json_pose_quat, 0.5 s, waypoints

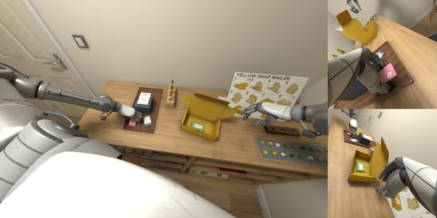R 566 -223 203, 6 13 -99, 42 90 14, 26, tips 15 30 134, 25 72 136, 7 72 136, -11 72 131. L 388 400 21, 13 1 -99, -37 93 -3, 57, tips 12 -13 134, 25 -86 136, 6 -87 135, -11 -87 131. Base. Head 26 52. Camera 121 33 664, 55 27 -79, 44 -90 0
{"right": {"position": [0.566, -0.223, 0.203], "rotation": [0.014, 0.218, 0.973, 0.068], "gripper": 0.026, "thumb": [0.015, 0.030, 0.134], "index": [0.025, 0.072, 0.136], "middle": [0.007, 0.072, 0.136], "ring": [-0.011, 0.072, 0.131]}, "left": {"position": [0.388, 0.400, 0.021], "rotation": [0.064, -0.188, 0.980, -0.005], "gripper": 0.057, "thumb": [0.012, -0.013, 0.134], "index": [0.025, -0.086, 0.136], "middle": [0.006, -0.087, 0.135], "ring": [-0.011, -0.087, 0.131]}, "base": [0.000, 0.000, 0.000], "head": [0.457, 0.907]}

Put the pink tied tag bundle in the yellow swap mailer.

{"right": {"rotation": [0.014, 0.218, 0.973, 0.069], "thumb": [0.015, 0.030, 0.135], "index": [0.024, 0.071, 0.135], "middle": [0.007, 0.072, 0.135]}, "left": {"position": [0.388, 0.399, 0.019], "rotation": [0.065, -0.187, 0.980, -0.008], "gripper": 0.033, "thumb": [0.013, -0.018, 0.134], "index": [0.025, -0.076, 0.136], "middle": [0.006, -0.077, 0.135], "ring": [-0.011, -0.077, 0.131]}}
